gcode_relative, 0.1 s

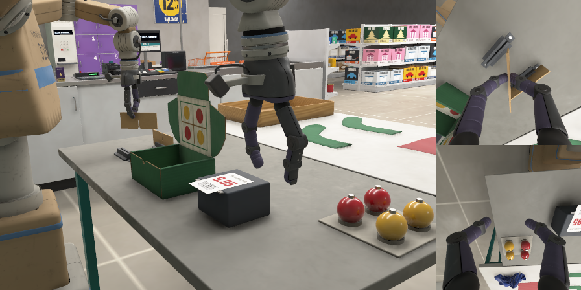R 349 -483 193, 9 1 -100, 0 100 1, 62, tips 0 -40 146, 0 39 146. L 382 387 138, 0 0 -100, 59 81 0, 0, tips 0 8 145, 0 -6 146. Base. Camera 46 -927 358, 43 87 -24, 89 -45 -3

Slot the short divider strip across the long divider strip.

T2 G91 G1 X8.6 Y-0.2 Z-0.1 A0.2 B-0.4 C4.2 S0.0
